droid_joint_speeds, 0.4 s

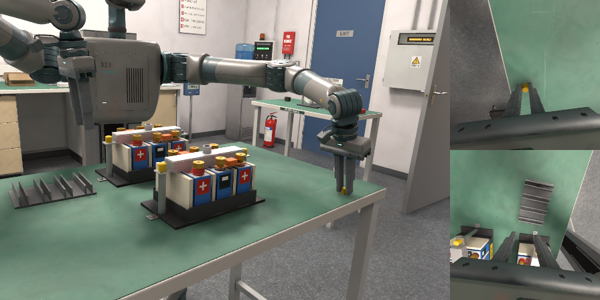R joints 127 43 -115 123 -63 73 -31, 479 -175 189, -3 10 -99, -98 -20 0, 50. L joints 92 36 -104 50 -94 88 -62, 755 493 19, -7 25 -97, -97 -25 0, 18. Torso joints 649. Base. Camera 1440 -287 378, -85 46 -26, 47 88 5

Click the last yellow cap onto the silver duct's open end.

[0.03, -0.03, -0.03, -0.09, -0.02, 0.10, -0.06, 0.61, -0.01, 0.00, 0.00, 0.00, 0.00, -0.01, 0.00, 1.00, 0.001, 0.000, 0.000, 0.000]
